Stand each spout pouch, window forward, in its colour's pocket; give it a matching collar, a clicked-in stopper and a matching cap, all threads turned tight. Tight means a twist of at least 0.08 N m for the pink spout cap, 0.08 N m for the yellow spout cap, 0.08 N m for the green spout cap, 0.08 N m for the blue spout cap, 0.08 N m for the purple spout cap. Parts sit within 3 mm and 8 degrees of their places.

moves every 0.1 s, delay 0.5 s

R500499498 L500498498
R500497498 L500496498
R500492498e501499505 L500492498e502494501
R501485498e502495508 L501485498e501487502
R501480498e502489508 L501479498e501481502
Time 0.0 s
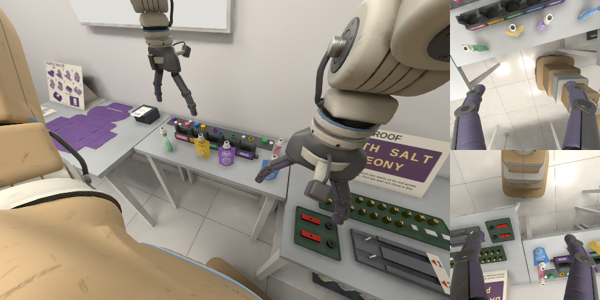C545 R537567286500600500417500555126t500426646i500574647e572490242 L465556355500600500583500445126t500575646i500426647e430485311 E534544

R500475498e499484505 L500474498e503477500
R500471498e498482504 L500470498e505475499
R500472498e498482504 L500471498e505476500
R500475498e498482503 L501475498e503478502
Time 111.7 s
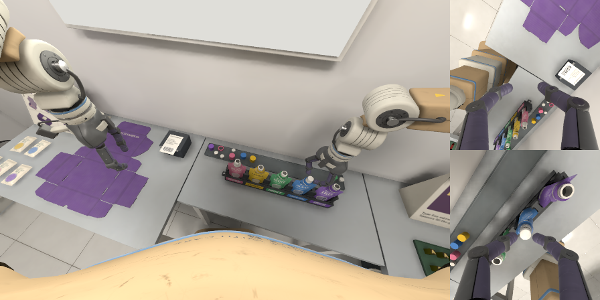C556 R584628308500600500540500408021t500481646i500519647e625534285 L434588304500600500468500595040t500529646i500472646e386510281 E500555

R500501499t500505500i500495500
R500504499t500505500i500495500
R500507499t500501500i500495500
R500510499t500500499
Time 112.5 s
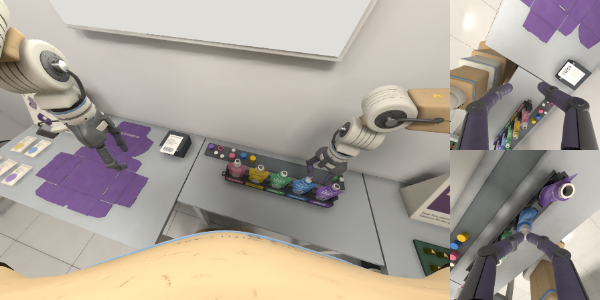C556 R584629309500600500540500408003t500491647i500510647e625535285 L434588304500600500468500595040t500529646i500472646e387510282 E500555

R502505496t500537470i500453455
R502503495i500453456
R502501495t500494503i500502504
R502500496
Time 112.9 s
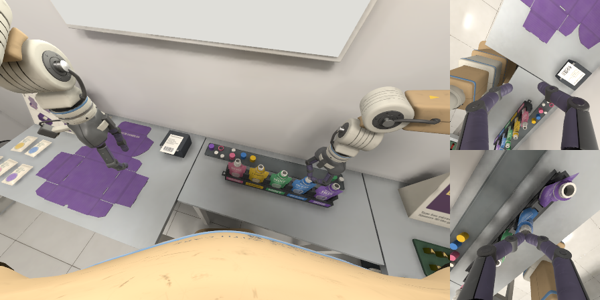C556 R583630310500600500540500408000t500494644i500505643e625536286 L434588305500600500468500595040t500529646i500472646e387510282 E500555

Rt500495502i500501503
Ri500500502
Rt500513494i500484492
R501501499t500521489i500475484
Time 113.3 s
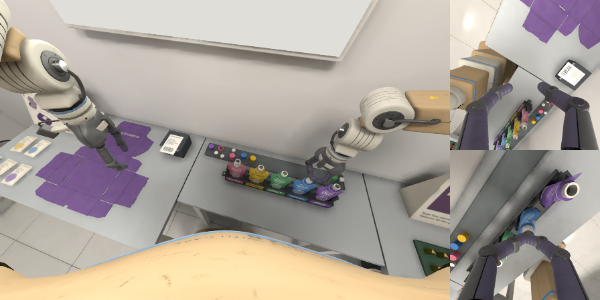C556 R583630309500600500540500408000t500496644i500505643e625536285 L434588304500600500468500595040t500529646i500472646e387510281 E500555

R504495504500501500500t500513493i500485490
R511490509500504499500t500496499i500504499
R527495515500509500500t500485501i500518502
R543505517500513500500t500484501i500520503
R555515517500516500500
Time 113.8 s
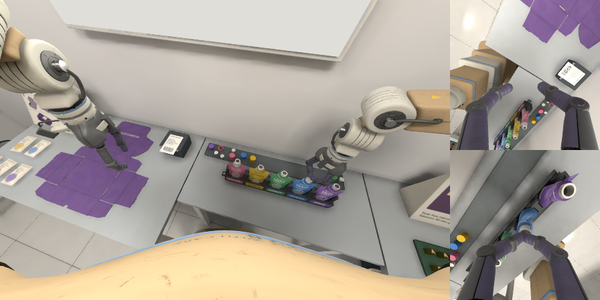C556 R584629309500600500540500408000t500492645i500503645e625535285 L434588304500600500468500595040t500529646i500472646e387510281 E500555

R557520514500516500500
R559525512501517499500e507510490
R559527510501518499500i500501500
R556529508501518499500
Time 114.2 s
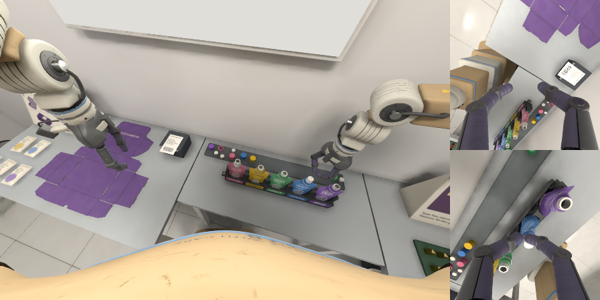C556 R591628313500600499532500405010t500485645i500511645e626534283 L434588304500600500468500595040t500529646i500472646e387510281 E500555

R555531507501517499500
R549532505501516499500
R541531504501514499500
R528528502501511499500
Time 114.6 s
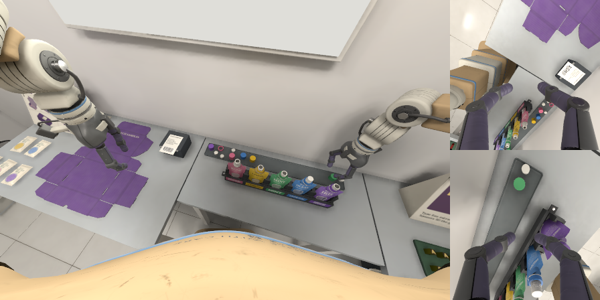C556 R614637319500600499510499400031t500476646i500523647e631538277 L434588304500600500468500595040t500529646i500472646e386510281 E500555

R516522501501508499500
R505512500
hold
R499499499
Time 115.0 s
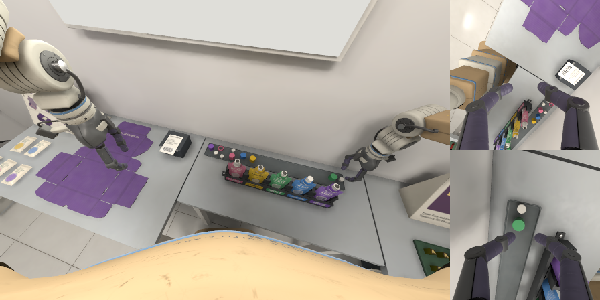C556 R635650322499600499486499401031t500476646i500523647e630546278 L434588304500600500468500595040t500529646i500472646e386510281 E500555

hold
hold
hold
hold
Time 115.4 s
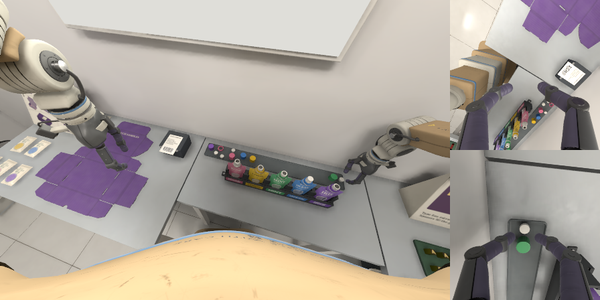C556 R642658323500600499477499403031t500476646i500523647e625554282 L434588304500600500468500595040t500529646i500472646e386510281 E500555

R498498499
hold
R498498499
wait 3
R499503498
R499509498
R499514499
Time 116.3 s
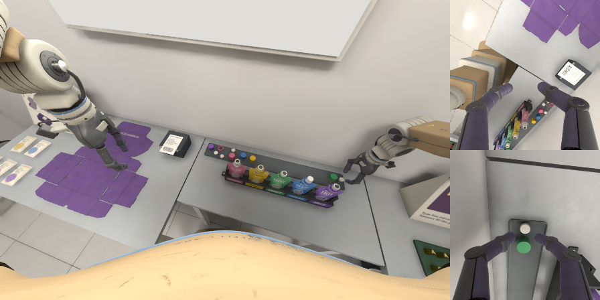C556 R642658323500600500477500403031t500476646i500523647e625554282 L434588304500600500468500595040t500529646i500472646e386510281 E500555

R499515498
R499513499501500500500
R499509498
R499505498
R499502498
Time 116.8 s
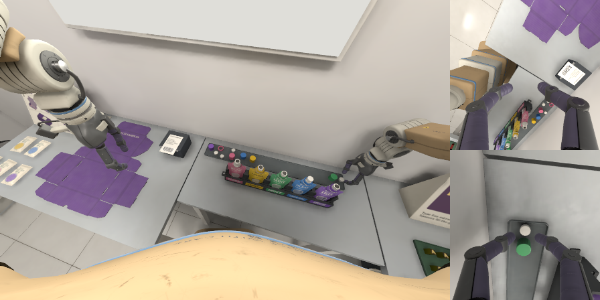C556 R642661323500600500477500403031t500476646i500523647e624556282 L434588304500600500468500595040t500529646i500472646e386510281 E500555

hold
hold
hold
hold
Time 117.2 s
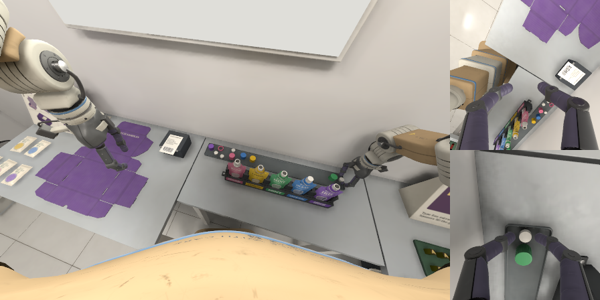C556 R642667323500600500477500403031t500476646i500523647e620562284 L434588304500600500468500595040t500529646i500472646e386510281 E500555

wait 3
Rt500504500i500495500
hold
Rt500504500i500495500
Rt500504500i500495500
Rt500504500i500495500
Rt500504500i500495500
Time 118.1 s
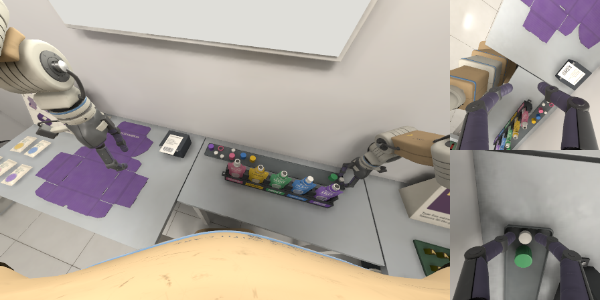C556 R642667323500600500477500403031t500476646i500523647e619563284 L434588304500600500468500595040t500529646i500472646e386510281 E500555

Rt500501500i500498499
Rt500502499i500496498
R499493498
R498485497t500504499i500495499
